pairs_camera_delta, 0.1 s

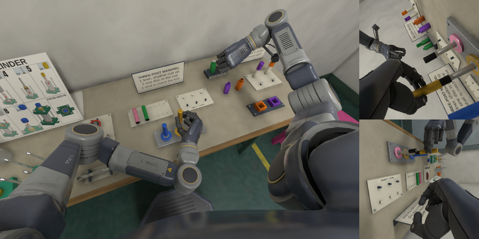R 172 -224 670, -49 7 87, -61 68 -40, 6, tips 17 32 106, 18 62 108, 6 43 74, -10 40 66, -21 39 60. L 6 -7 582, -53 -60 59, -84 47 -27, 14, tips 14 -32 124, 23 -61 126, 7 -61 125, -10 -43 56, -22 -42 51. Base. Head -14 59. Camera 635, 0 -52 -86

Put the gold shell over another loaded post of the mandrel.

R: position x=+0 y=+0 z=+0 grip=-1 thumb thumb_x=+0 thumb_y=+0 thumb_z=+1 index index_x=+0 index_y=-1 index_z=+0 middle middle_x=+0 middle_y=+0 middle_z=+0 ring ring_x=+0 ring_y=+0 ring_z=+0 little little_x=+0 little_y=+0 little_z=+0 | L: position x=+0 y=+1 z=+1 rotation rx=+0.0 ry=-0.2 rz=+0.0 grip=-13 thumb thumb_x=+2 thumb_y=-20 thumb_z=-7 index index_x=-1 index_y=+13 index_z=-4 middle middle_x=+0 middle_y=+8 middle_z=-3 ring ring_x=+0 ring_y=+0 ring_z=+0 little little_x=+0 little_y=+0 little_z=+0 | base forward=+0 left=+0 turn_left=+0.0 | head pan=+0.1 tilt=+0.0
